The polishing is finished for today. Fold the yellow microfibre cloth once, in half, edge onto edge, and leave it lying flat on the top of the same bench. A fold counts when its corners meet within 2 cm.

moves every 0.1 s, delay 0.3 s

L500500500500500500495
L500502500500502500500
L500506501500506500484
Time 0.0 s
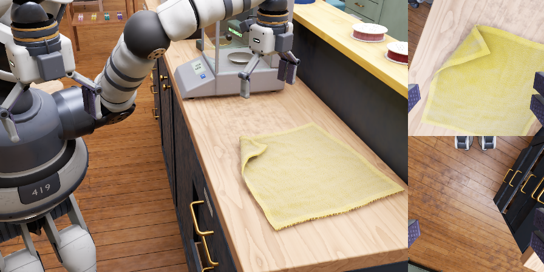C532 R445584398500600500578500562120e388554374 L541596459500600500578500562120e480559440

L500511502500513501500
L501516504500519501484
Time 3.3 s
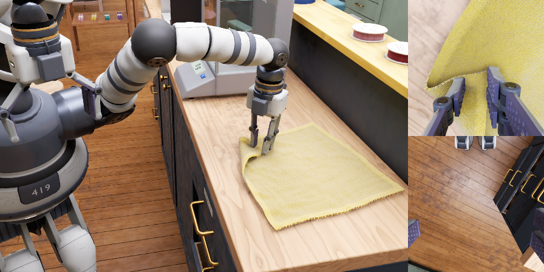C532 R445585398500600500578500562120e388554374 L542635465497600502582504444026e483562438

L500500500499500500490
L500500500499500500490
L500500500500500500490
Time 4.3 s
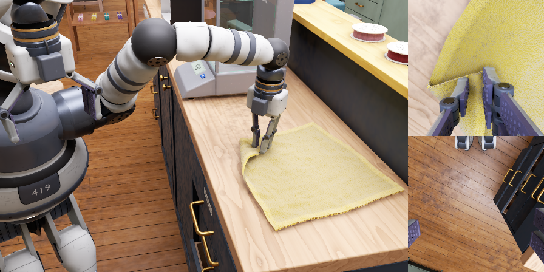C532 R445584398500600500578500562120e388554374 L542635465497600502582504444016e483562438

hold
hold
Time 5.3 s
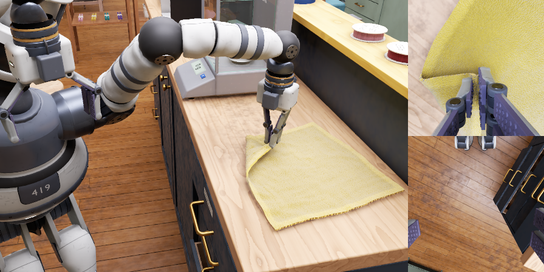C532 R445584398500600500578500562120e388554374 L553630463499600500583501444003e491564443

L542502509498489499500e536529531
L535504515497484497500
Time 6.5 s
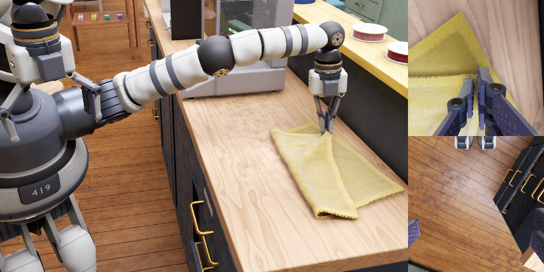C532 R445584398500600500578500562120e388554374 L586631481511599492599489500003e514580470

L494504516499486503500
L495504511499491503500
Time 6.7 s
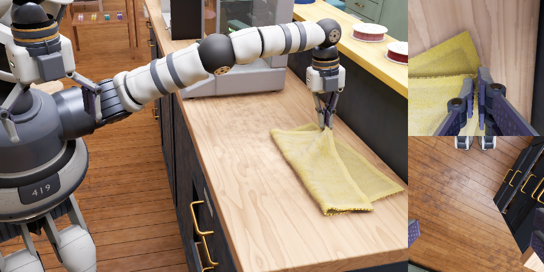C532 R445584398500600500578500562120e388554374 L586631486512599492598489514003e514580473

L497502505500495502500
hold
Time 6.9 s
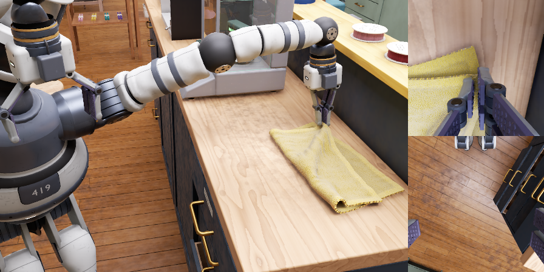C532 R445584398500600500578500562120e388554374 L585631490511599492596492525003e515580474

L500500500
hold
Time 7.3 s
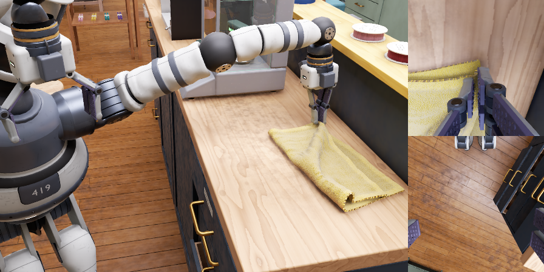C532 R445584398500600500578500562120e388554374 L584632492509599493595494531003e515580475

L497497502
L494495504e498495496
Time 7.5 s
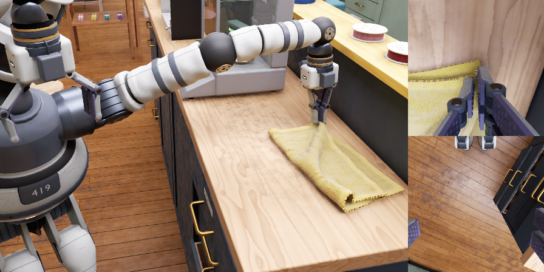C532 R445584398500600500578500562120e388554374 L584632492509599493595494531003e515581475

L493499505e499496494
L494505504
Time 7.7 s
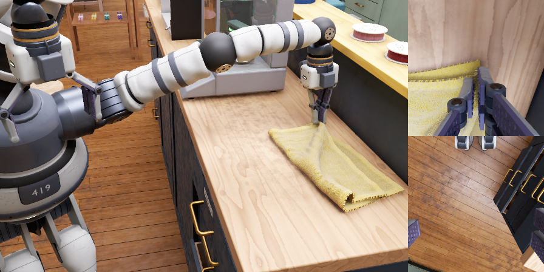C532 R445584398500600500578500562120e388554374 L583632493509599493595494531003e515580475

L497506502
hold
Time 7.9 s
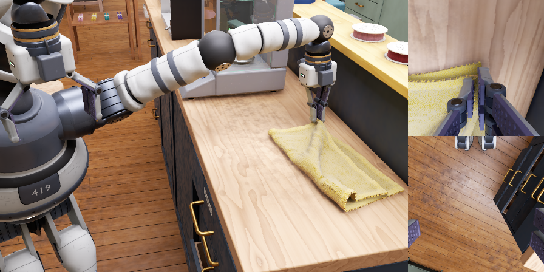C532 R445584398500600500578500562120e388554374 L582631494509599492595493531003e514579473

hold
hold
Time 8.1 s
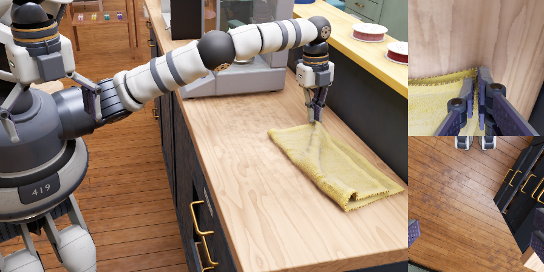C532 R445584398500600500578500562120e388554374 L581633494509599492595494531003e514579472

L500501500500500500527
L500501500500500500531
L500502500
L499502500500499500533
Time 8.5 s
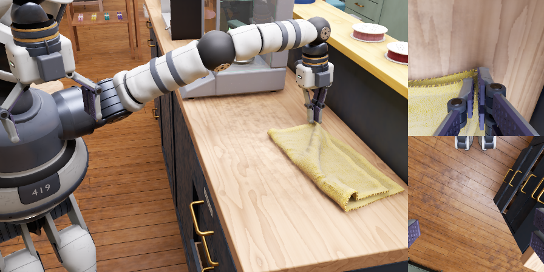C532 R445584398500600500578500562120e388554374 L581633494509599493595494531003e514579472

L500500500
L500497500
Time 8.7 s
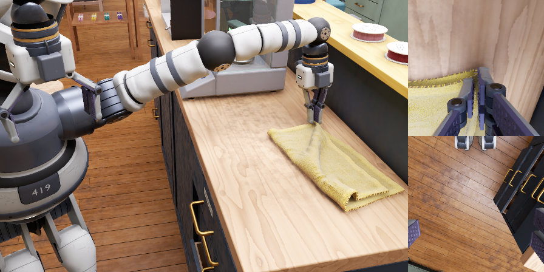C532 R445584398500600500578500562120e388554374 L581633494509599493595493531008e514579472

L500492499
L501486496499500500504
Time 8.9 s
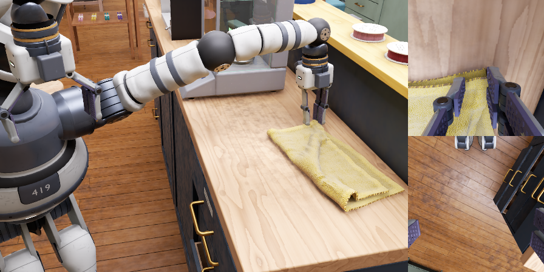C532 R445584398500600500578500562120e388554374 L581633494509599493595494531036e514579472

L504478487498499499500
L507475478496498498500
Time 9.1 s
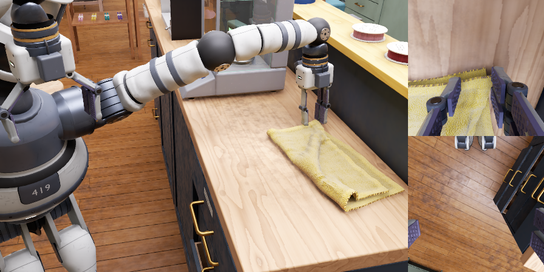C532 R445584398500600500578500562120e388554374 L581633494509599493595493531036e514578472

L510478464494496495500
L513485454491495494503
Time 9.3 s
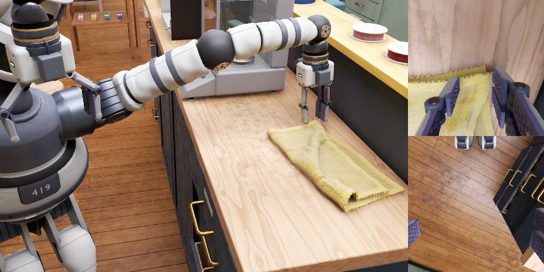C532 R445584398500600500578500562120e388554374 L582629493509599492595494532040e513578473

L515492448490494493500
L515497447490494493500
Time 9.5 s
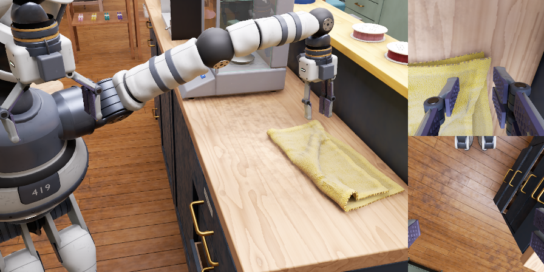C532 R445584398500600500578500562120e388554374 L583624488511599489594493534040e512577472

L515500447491495493500e496500476
L515503447491495494500e498505477
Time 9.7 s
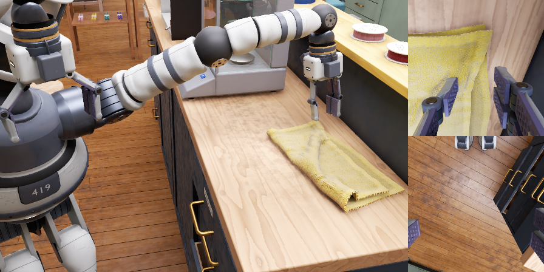C532 R445584398500600500578500562120e388554374 L586621478516597484592491538043e511575469

L516506447492495494500e500508477
L515508448492496495500
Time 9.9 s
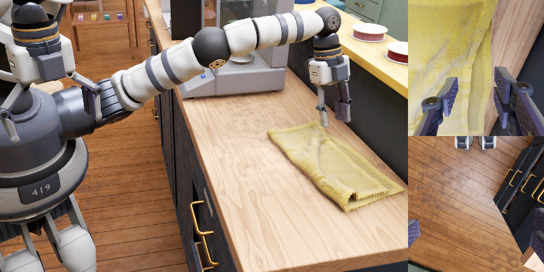C532 R445584398500600500578500562120e388554374 L588621467522595478590489542043e510575464

L515511449492496494500
L515513450492496494500
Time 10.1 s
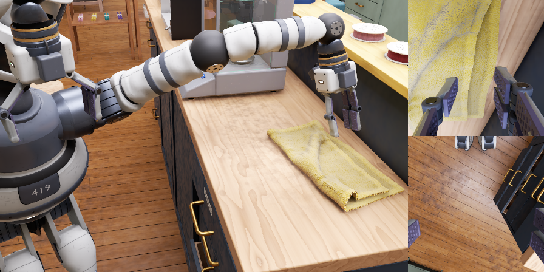C532 R445584398500600500578500562120e388554374 L592622454527592473588488547043e510577460

L514514453493496495500
L512513458494496495500
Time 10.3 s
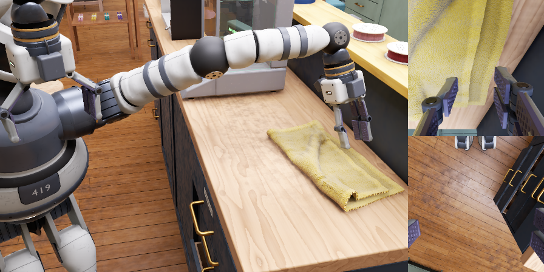C532 R445584398500600500578500562120e388554374 L594623446530591470586488549043e510579456

L510510469495497496500
L507507479496498497500
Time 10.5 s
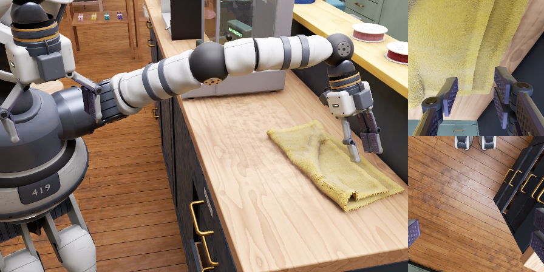C532 R445584398500600500578500562120e388554374 L597626436534588466584487552043e510582453

L504504490
hold
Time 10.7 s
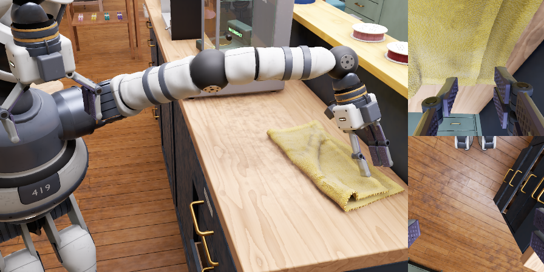C532 R445584398500600500578500562120e388554374 L599629428537586464583487555043e510584450

hold
L500500500
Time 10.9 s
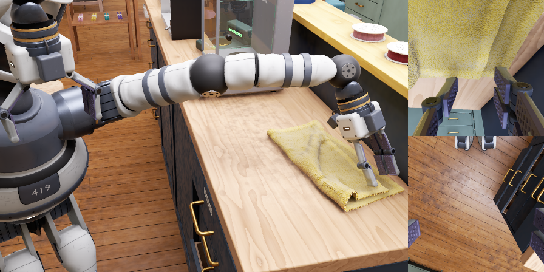C532 R445584398500600500578500562120e388554374 L600630425539584463582487556043e510585450

hold
L500501501500500500483
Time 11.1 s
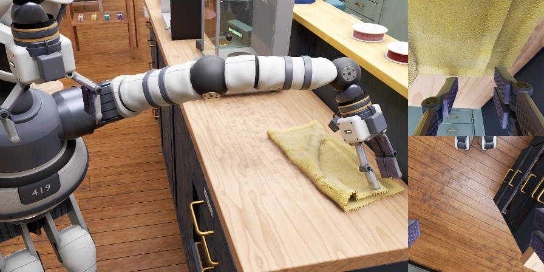C532 R445584398500600500578500562120e388554374 L600630424539584462582487556043e510585450

L501503502501500501500
L502504503
L502505504
L502505504
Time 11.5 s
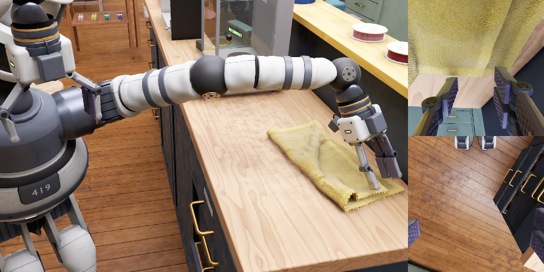C532 R445584398500600500578500562120e388554374 L600630424539584462582487556043e511585450

L501505503
L501506502
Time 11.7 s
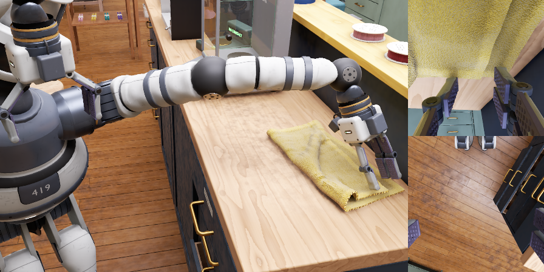C532 R445584398500600500578500562120e388554374 L601631425538585463582487556028e511586451

L501506500
L500506500
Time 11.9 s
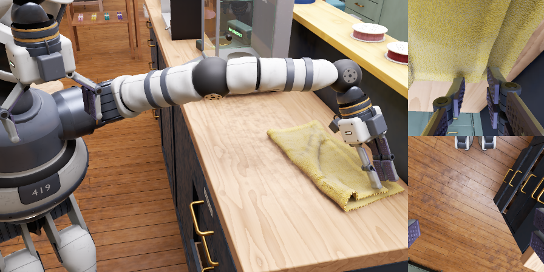C532 R445584398500600500578500562120e388554374 L601632426538585463582487556026e512586451

L500506500
L500506500
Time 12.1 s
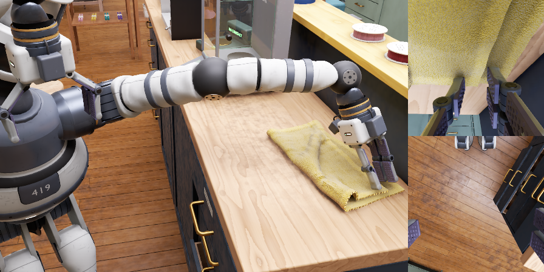C532 R445584398500600500578500562120e388554374 L601633426538585463582487556026e512587451

L500500500
hold
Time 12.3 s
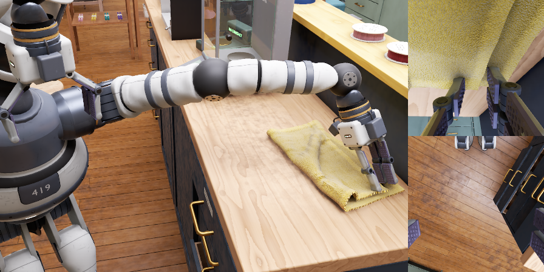C532 R445584398500600500578500562120e388554374 L601634426538584463582487556026e512587450

hold
L500500500
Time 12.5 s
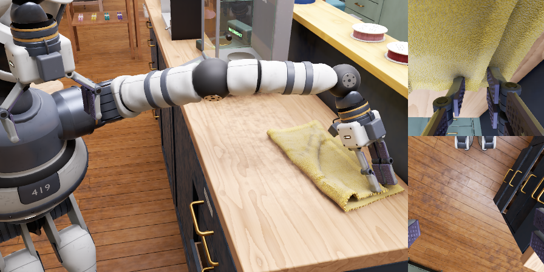C532 R445584398500600500578500562120e388554374 L601634426539584463582487556026e512586450

hold
hold
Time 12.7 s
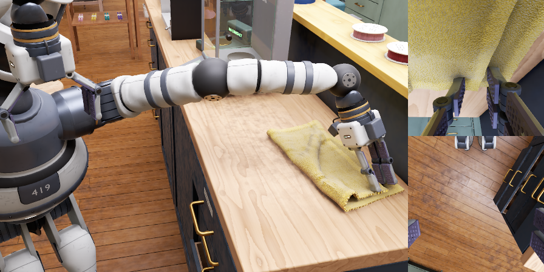C532 R445585398500600500578500562120e388554374 L601634426538585463582487556026e512586450

L500500500500500500490
L500500500500500500490
L500500500500500500490
hold
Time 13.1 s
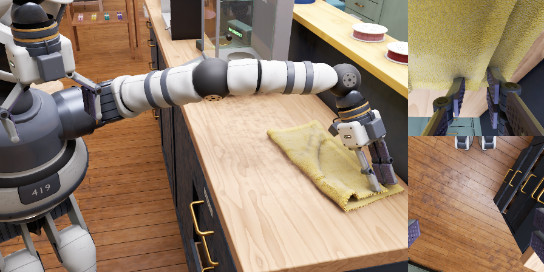C532 R445584398500600500578500562120e388554374 L601634426538584463582487556026e512586451

hold
L500500500501500500491
L501500500501500500492
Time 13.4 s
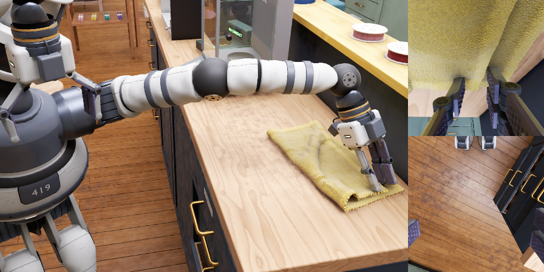C532 R445584398500600500578500562120e388554374 L601634426538584463582487556017e512586451

L501500499500500500492
L500500500499500500492
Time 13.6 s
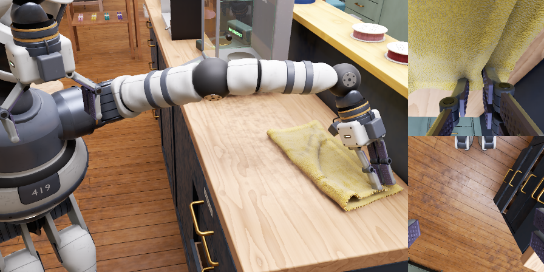C532 R445584398500600500578500562120e388554374 L601634426538585463582487556016e511586450

L500500500500500500495
L500500500
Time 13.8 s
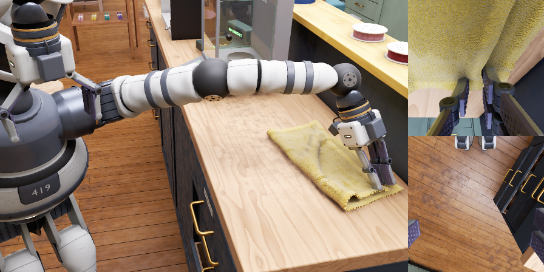C532 R445584398500600500578500562120e388554374 L601634426538585463582487556006e512587451

hold
hold
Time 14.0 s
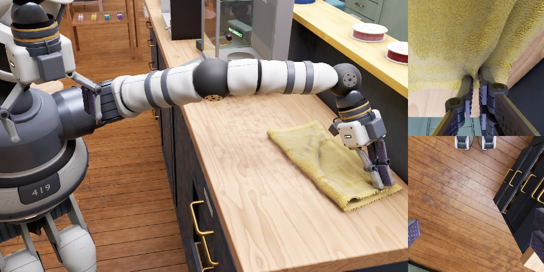C532 R445584398500600500578500562120e388554374 L601634426538585463582487556007e512587451

hold
hold
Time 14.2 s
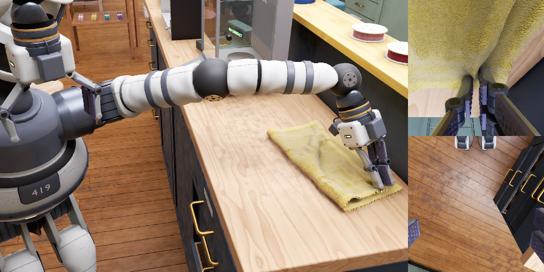C532 R445584398500600500578500562120e388554374 L601634426538585464582487556003e512587451

hold
hold
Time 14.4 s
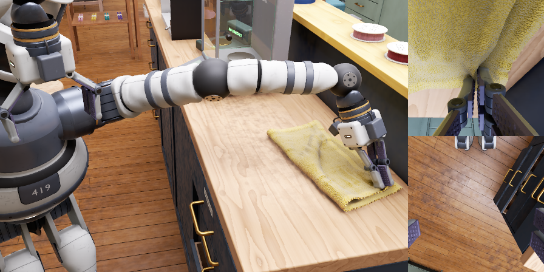C532 R445584398500600500578500562120e388554374 L601634426538585464582487556002e512587451

hold
L501495500499499499500
L504490501499499497500
L511489503498500494500
L516492505497500492500
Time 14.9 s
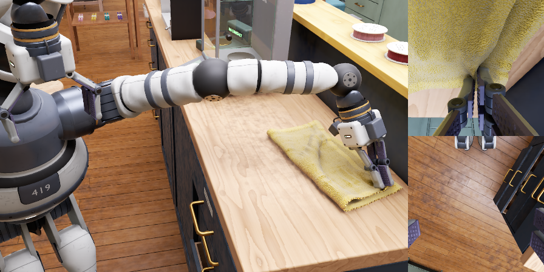C532 R445584398500600500578500562120e388554374 L601634426539585463582487556002e511586451

L517499506497500492500
L514503505498500493500
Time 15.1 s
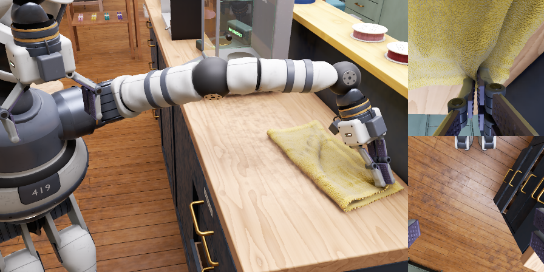C532 R445584398500600500578500562120e388554374 L602631426541583463581485556002e512586451

L508504503
hold
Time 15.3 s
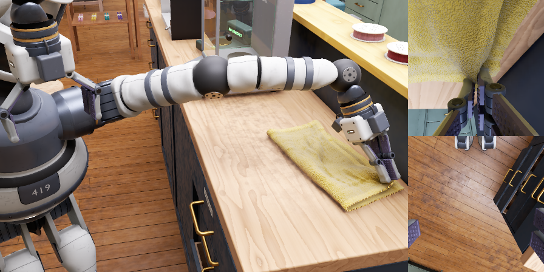C532 R445584398500600500578500562120e388554374 L606630427545580461581482557002e512586453

hold
hold
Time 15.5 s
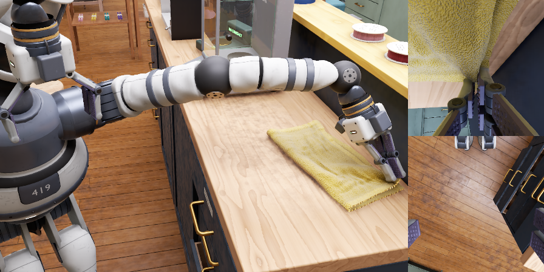C532 R445584398500600500578500562120e388554374 L608631428549578460580479557002e513587453

L500500500500500500519
L500501500500500500520
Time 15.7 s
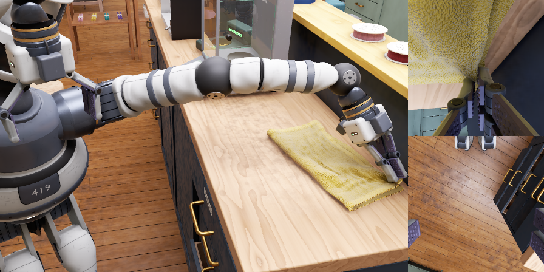C532 R445584398500600500578500562120e388554374 L609631428549577460580479557002e513587453

L500502500
hold
hold
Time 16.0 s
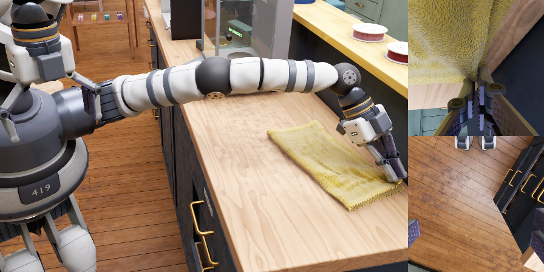C532 R445584398500600500578500562120e388554374 L609631428549577460580479557002e513587453

L500497500
L499491501
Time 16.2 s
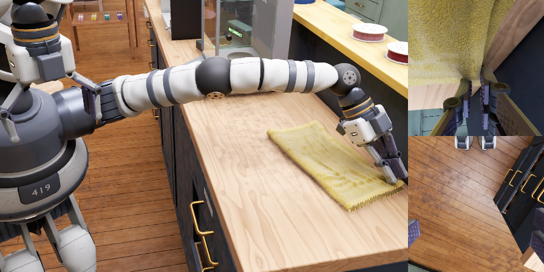C532 R445584398500600500578500562120e388554374 L609632428549577460580479557023e513587453

L496484504500500500512
L489477509502500502500
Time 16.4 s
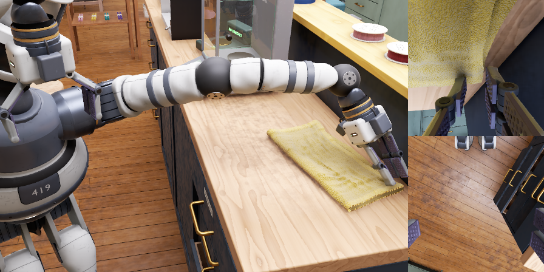C532 R445584398500600500578500562120e388554374 L609632428549577460580479557023e513587453

L480470514504499505528
L470469520507499509500
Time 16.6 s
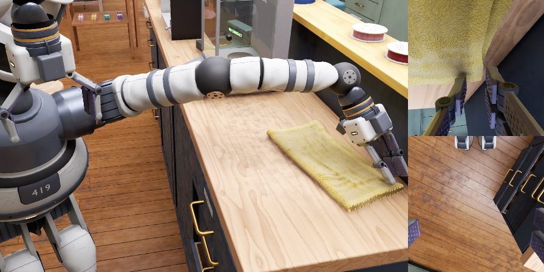C532 R445584398500600500578500562120e388554374 L608630429549577460580479557023e512585454

L462471525509499512540e485476497
L458476528510499514523e485480496
